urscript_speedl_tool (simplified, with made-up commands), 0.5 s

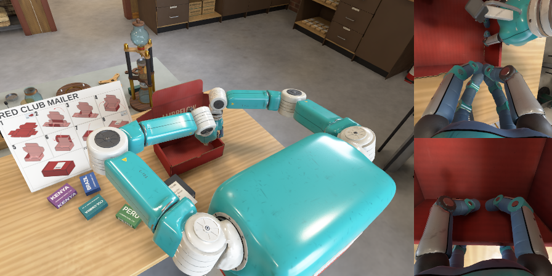R 83 832 817, -3 100 -2, 20 3 98, 14, tips 0 -15 120, 14 0 119, 0 12 119, -12 0 118. L 60 717 709, 15 84 52, 9 -53 84, 0, tips 0 6 123, 8 0 124, 0 -6 123, -9 0 123. Base. Camera 861, 5 71 70, 100 -8 0

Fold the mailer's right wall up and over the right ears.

right: speedl(in_tool([0.000, 0.000, 0.000, 0.00, 0.00, 0.00]), a=5)
right: rq_move(255)
right: set_thumb([0.000, 0.000, 0.000])
right: set_index([0.000, 0.000, 0.002])
right: set_middle([0.000, 0.000, 0.000])
right: set_ring([0.000, 0.002, 0.002])
left: speedl(in_tool([-0.056, 0.029, 0.064, -0.25, 0.26, -1.17]), a=5)
left: rq_move(255)
left: set_thumb([0.000, 0.000, 0.000])
left: set_index([0.000, 0.000, 0.000])
left: set_middle([0.000, -0.002, 0.001])
left: set_ring([0.000, 0.000, 0.000])
set_base([0.000, 0.000, 0.000])
